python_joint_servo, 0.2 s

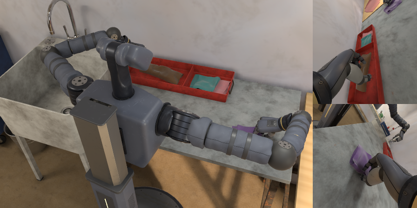R joints 45 86 -63 84 138 -79 -124, 399 -445 16, 21 22 -95, -27 95 16, 2, tips 15 35 123, 16 60 124, 7 43 68, -10 40 60, -21 39 55. L joints 88 68 -82 114 101 -55 -21, 497 211 153, 12 -4 -99, -46 89 -9, 24, tips 15 -20 124, 15 -74 125, 6 -43 74, -10 -40 66, -21 -39 59. Torso joints 606. Base. Camera -631 -555 1141, 62 38 -68, 48 -88 -6
right.servo_j([0.794, 1.500, -1.099, 1.474, 2.409, -1.386, -2.172])
right.gripper.move(0.002)
right.move_thumb(0.015, 0.035, 0.123)
right.move_index(0.016, 0.060, 0.124)
right.move_middle(0.007, 0.043, 0.068)
right.move_ring(-0.010, 0.040, 0.060)
right.move_little(-0.021, 0.039, 0.055)
left.servo_j([1.539, 1.192, -1.429, 1.987, 1.766, -0.958, -0.366])
left.gripper.move(0.024)
left.move_thumb(0.015, -0.020, 0.124)
left.move_index(0.015, -0.074, 0.125)
left.move_middle(0.006, -0.043, 0.074)
left.move_ring(-0.010, -0.040, 0.066)
left.move_little(-0.021, -0.039, 0.059)
torso.move(0.606)
base.move(0.000, 0.000, 0.000)

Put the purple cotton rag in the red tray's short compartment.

right.servo_j([0.793, 1.499, -1.100, 1.474, 2.410, -1.385, -2.172])
right.gripper.move(0.009)
right.move_thumb(0.015, 0.028, 0.125)
right.move_index(0.015, 0.065, 0.126)
right.move_middle(0.007, 0.043, 0.070)
right.move_ring(-0.010, 0.040, 0.063)
right.move_little(-0.021, 0.039, 0.057)
left.move_middle(0.006, -0.044, 0.074)
